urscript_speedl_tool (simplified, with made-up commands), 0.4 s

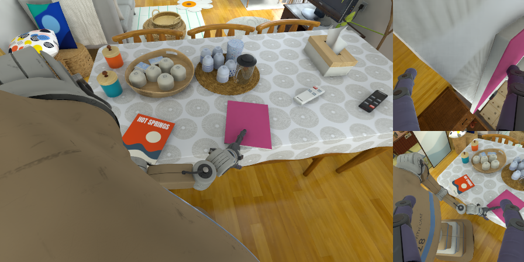R 184 21 120, -65 59 48, 70 23 67, 126, tips 0 -74 146, 0 74 147. L 189 663 355, 51 68 53, 10 -66 74, 126, tips 0 81 143, 0 -74 147. Head 47 55. Camera 1348, 0 82 57, 100 0 0

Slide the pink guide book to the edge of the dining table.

right: speedl(in_tool([0.000, 0.000, 0.000, 0.00, 0.00, 0.00]), a=5)
right: rq_move(0)
right: set_thumb([0.000, 0.000, 0.000])
right: set_index([0.000, 0.000, 0.000])
left: speedl(in_tool([0.124, -0.079, -0.111, -0.22, -0.04, 0.29]), a=5)
left: rq_move(8)
left: set_thumb([0.000, -0.014, 0.004])
left: set_index([0.000, 0.000, 0.000])
set_head([0.00, 0.00])
